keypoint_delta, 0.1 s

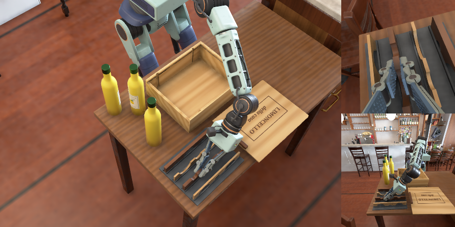R 113 1245 556, -47 76 -46, -70 1 72, 10. Base. Camera 1287, 0 85 53, 100 -1 0

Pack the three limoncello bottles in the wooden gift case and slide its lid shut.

R500486500493500507507500493 B500500500
